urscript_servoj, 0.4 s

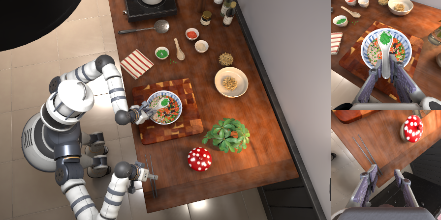R joints 152 69 87 124 -85 -99 -8, 404 -301 186, 41 -10 -91, 79 -46 41, 44. L joints 148 5 82 96 85 99 116, 472 14 176, 58 28 -77, 47 -88 3, 16. Torso joints 350. Camera 423 -422 1382, 10 33 -94, 98 -22 2
servoj([2.6572, 1.2026, 1.5263, 2.1559, -1.4861, -1.7288, -0.1413]) # right
rq_move(161) # right
servoj([2.5814, 0.0851, 1.4375, 1.6837, 1.4750, 1.7239, 2.0163]) # left
rq_move(220) # left
set_torso([0.350])

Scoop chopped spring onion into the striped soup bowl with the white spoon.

servoj([2.6571, 1.2039, 1.5267, 2.1559, -1.4855, -1.7277, -0.1425]) # right
servoj([2.5495, 0.1685, 1.5581, 1.5947, 1.5978, 1.6694, 1.9900]) # left
rq_move(255) # left
